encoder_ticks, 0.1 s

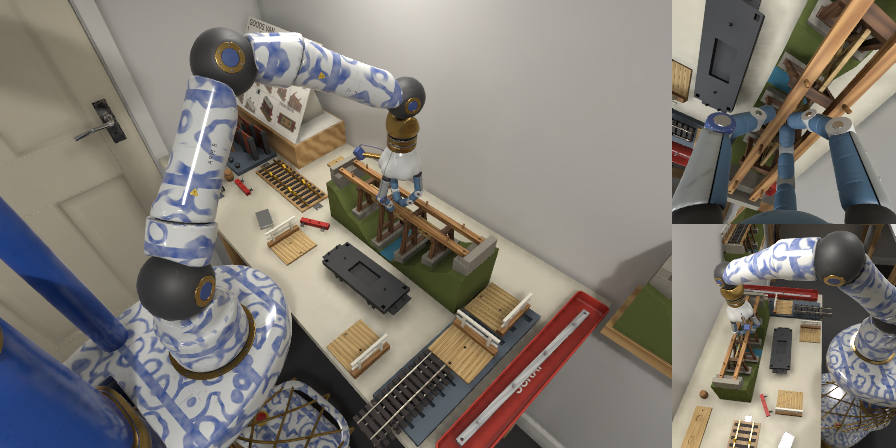R joints -21 40 -45 93 31 64 -24, 533 -87 169, -6 1 -100, 98 -17 -6, 13, tips 0 -19 146, 8 9 143, -8 9 143. Torso joints 573. Base. Camera -23 -452 778, 49 51 -71, 64 -76 -10
1812,2508,1531,3107,2397,2772,1780,13,0,-19,146,8,9,143,-8,9,143,573,0,0,2048

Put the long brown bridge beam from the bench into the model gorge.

1808,2490,1523,3095,2381,2797,1790,18,0,-21,146,12,10,144,-12,10,144,573,0,0,2048
